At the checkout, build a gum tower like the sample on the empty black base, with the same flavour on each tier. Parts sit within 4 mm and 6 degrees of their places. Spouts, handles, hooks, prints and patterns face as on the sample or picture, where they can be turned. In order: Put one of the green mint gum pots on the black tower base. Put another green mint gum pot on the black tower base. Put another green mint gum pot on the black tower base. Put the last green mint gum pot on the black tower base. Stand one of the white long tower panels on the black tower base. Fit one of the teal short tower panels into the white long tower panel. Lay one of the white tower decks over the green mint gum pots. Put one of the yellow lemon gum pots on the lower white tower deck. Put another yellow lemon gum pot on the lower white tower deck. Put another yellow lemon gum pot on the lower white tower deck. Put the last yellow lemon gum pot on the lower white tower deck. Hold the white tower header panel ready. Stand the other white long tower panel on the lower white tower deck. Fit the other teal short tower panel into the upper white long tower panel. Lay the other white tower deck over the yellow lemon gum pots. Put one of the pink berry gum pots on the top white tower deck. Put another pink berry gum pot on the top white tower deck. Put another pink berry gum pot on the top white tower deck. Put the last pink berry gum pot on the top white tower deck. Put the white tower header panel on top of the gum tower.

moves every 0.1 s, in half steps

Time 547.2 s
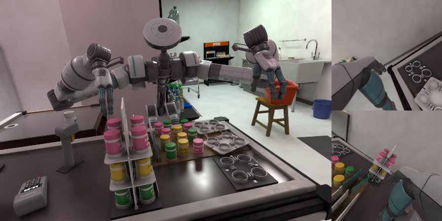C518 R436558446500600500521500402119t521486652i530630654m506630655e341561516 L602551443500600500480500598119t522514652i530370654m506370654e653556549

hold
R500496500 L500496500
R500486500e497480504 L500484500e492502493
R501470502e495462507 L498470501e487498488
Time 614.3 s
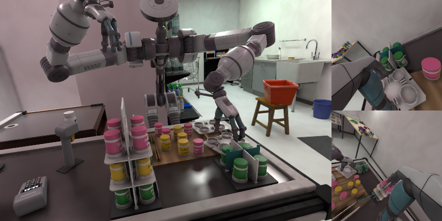C518 R446497449499600500559500420119t521486652i530630654m506630655e351516505 L566599448499600500451500587103t521504653i530380655m505380655e638493530

hold
hold
Li499500500m500501499
Lt500502500i497497500m500516497
Lt500506499i495494499m501549478
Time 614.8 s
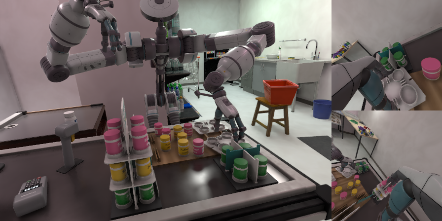C518 R446497449500600500559500420119t521486652i530630654m506630655e351516505 L565599448499600500451500587100t521505653i528378655m505391653e638493530

Lt500508499i493493498m502558456
Lt500508499i494494498m503543444
Li497496499
hold
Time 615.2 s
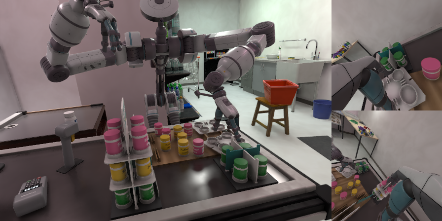C518 R446497449500600500559500420119t521486652i530630654m506630655e351516505 L565599448499600500451500587086t521514652i522370653m508445595e638493530

hold
hold
L500508500t500494502i500503501
L498516501t500492502i499507502
L498526501i499509501
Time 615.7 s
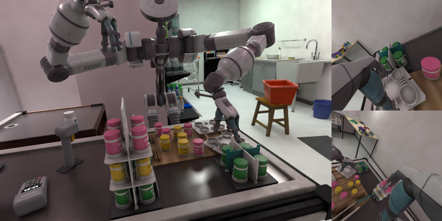C518 R446497449500600500559500420119t521486652i530630654m506630655e351516505 L565600448499600500451500587082t521511653i522372653m508446594e638494530

L497528499t500496500i500503501
L500524500t500497500i500502500
L500516500t500499501i500503501m500500499
L500510500t500495501i500508501m500500497
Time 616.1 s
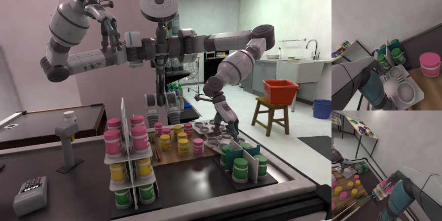C518 R446497449499600500559500420119t521486652i530630654m506630655e351516505 L565605448499600500451499587072t521505654i521379655m508445593e637497529

L500504500t500499500i500501500m500500499
Li501500500
Lt500496500i500503501m500500498
Lt500492501i500509502m500500496
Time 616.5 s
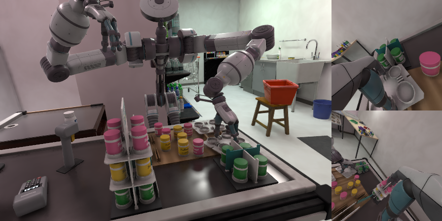C518 R446497449500600500559500420119t521486652i530630654m506630655e351516505 L565606448499600500451500587068t521502654i522382656m508445592e637498529

Lt500504499i500498499m500500501
Li500493499
Lt500499500i501500500m500500502
Lt501487502i501512502m500500496
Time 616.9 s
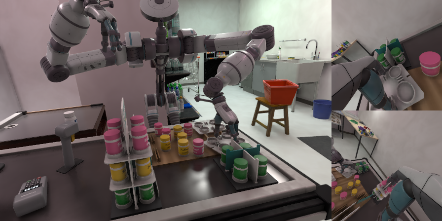C518 R446497449500600500559500420119t521486652i530630654m506630655e351516505 L565606448499600500451500587071t521504654i522381656m508446592e637498529

Lt501481502i501519502
Lm500500496
L500498500m500500496
L500486500m500500496e501488502
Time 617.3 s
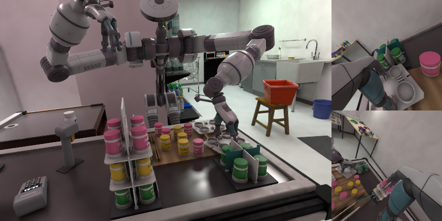C518 R446497449500600500559500420119t521486652i530630654m506630655e351516505 L565606448499600500451500587061t522498655i522387657m509445587e637498529

L500468500500504500500m500500496e503472505
L500440496500522500500t500487501m500500496
L500422496500542500500m500500496
L501410488500560500500e534440555
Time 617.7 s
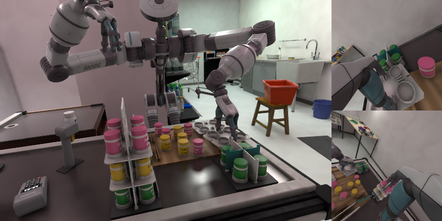C518 R446497449500600500559500420119t521486652i530630654m506630655e351516505 L565595447500600500464500593061t522498655i522387657m509445581e640490534

L503412483501572502500m500499497e530434556
L503418474501572502500e520436544
Re497496504 L503426465501568502500e505440529
L500446460501560502500e486436503
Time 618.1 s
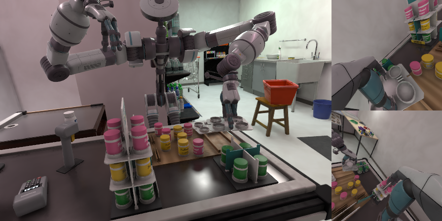C518 R446497449500600500559500420119t521486652i530630654m506630655e351515505 L566580444500600501507499600061t522498655i522387657m509444578e644477542

L501460457501550502500e477440489
L503470456501544502500
L504476453501542502500e489502483
L503490452500542500500e498544479
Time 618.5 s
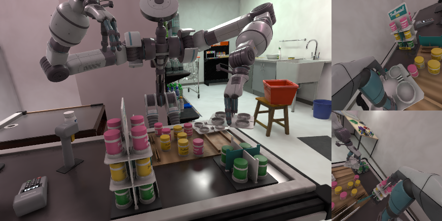C518 R446497449500600500559500420119t521486652i530630654m506630655e351515505 L566572434500600501545499589061t522498655i522387657m509444578e640470539

L503498452500542500500e506576477
L502502450501542502500e504596478
L504506445501548502500e492602466
L504508437498554501500e472590449
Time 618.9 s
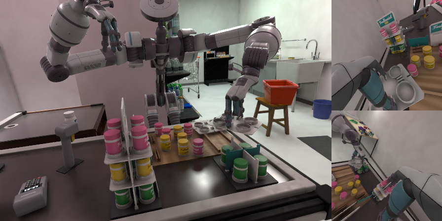C518 R446497449499600500559500420119t521486652i530630654m506630655e351515505 L567571423501600502570498571061t522498655i522387657m509444578e640487534

L503520434498560501500e451578433
L502526428500564500500e427570418
L500530428500562500500e411562412
L500544442500552500500e411556421
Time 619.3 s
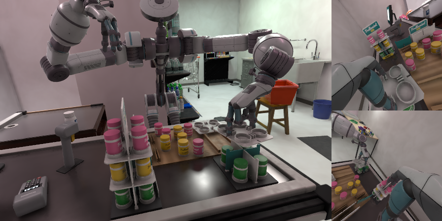C518 R446497449499600500559500420119t521486652i530630654m506630655e351515505 L567576409500600502594499534061t522498655i522387657m509444578e626503518

L500546460500538500500e427542443
L501538479499520498500
L501522493
L504508500
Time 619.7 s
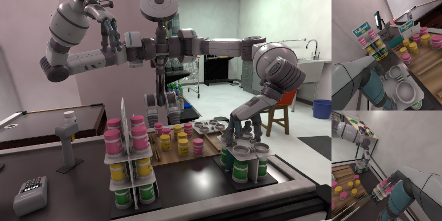C518 R446497449499600500559500420119t521486652i530630654m506630655e351516505 L567584403500600502599500517061t521498655i522387657m509444578e616510509

L501502502499500498500
L500502500
hold
hold
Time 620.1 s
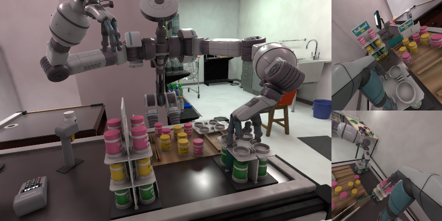C518 R446497449500600500559500420119t521486652i530630654m506630655e351516505 L568585403500600501599499517061t521498655i522387657m509444578e616510509

hold
hold
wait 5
L501502502
L502504504498500501500
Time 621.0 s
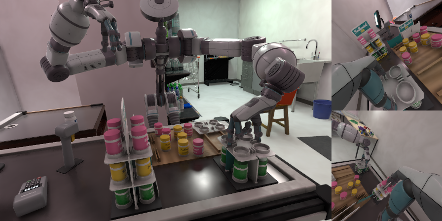C518 R446497449500600500559500420119t521486652i530630654m506630655e351516505 L568585403501600501599499517061t521498655i522387657m509444578e616510510

L504506503
L503504501
Lt499487501i501513501
L500504500
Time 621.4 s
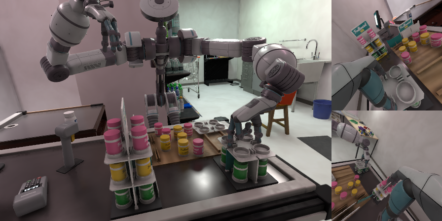C518 R446497449499600500559500420119t521486652i530630654m506630655e351516505 L568586404500600500599500517061t521498655i522387657m509444578e617510510

L500506500
L500506500
hold
L500504500
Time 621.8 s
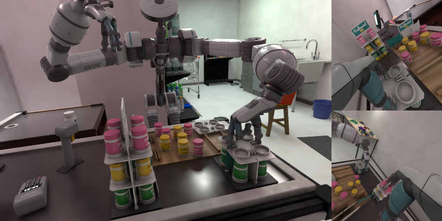C518 R446497449500600500559500420119t521486652i530630654m506630655e351516505 L568586404500600500599499517061t520498655i522387657m509444578e617511510

L500504500
hold
Lt501487501
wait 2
L500494500
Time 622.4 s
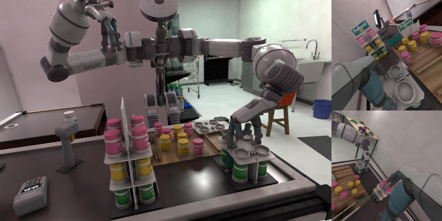C518 R446497449500600500559500420119t521486652i530630654m506630655e351516505 L568586404501600500599499517062t520498655i522388657m509444578e617511510

L500488500
L500484500
L500486500t502487501i500512501
hold
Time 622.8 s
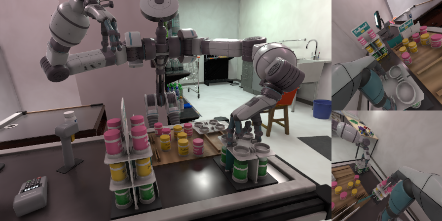C518 R446497449500600500559500420119t521486652i530630654m506630655e351516505 L568584404500600500599500517062t521498655i522388657m509444578e617510510

hold
hold
hold
hold
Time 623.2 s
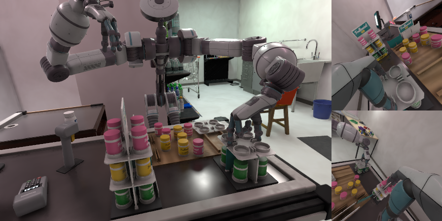C518 R446497449500600500559500420119t521486652i530630654m506630655e351516505 L568584404500600500599500517062t522498655i522387657m509444578e617510510

hold
hold
hold
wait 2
L500506500
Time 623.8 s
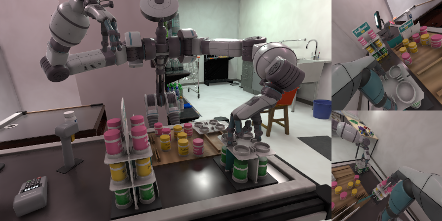C518 R446497449500600500559500420119t521486652i530630654m506630655e351516505 L568584404500600500599500517062t522498655i522387657m509444578e617510510

L500512500498500501500
L501512502
hold
L500502500
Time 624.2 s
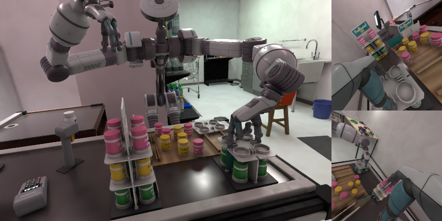C518 R446497449499600500559500420119t521486652i530630654m506630655e351516505 L568586404500600500599500517062t522498655i522387657m509444578e618511511

L498504501
L498506501
L500506500
hold
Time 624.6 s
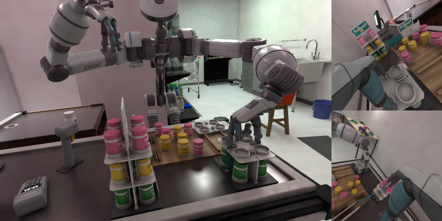C518 R446497449500600500559500420119t521486652i530630654m506630655e351516505 L568587404500600500599500517062t522498655i522387657m509444578e617512511

hold
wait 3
Lt500493501i500506501
Lt500501500i500501500
Li500499500
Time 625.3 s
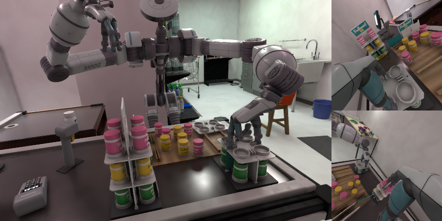C518 R446497449500600500559500420119t521486652i530630654m506630655e351516505 L568587404500600500599500517064t522499655i522387656m509444578e617512511

hold
Lt500500501
Lt500501500i500499500
Lt500505499i500495499m500500501
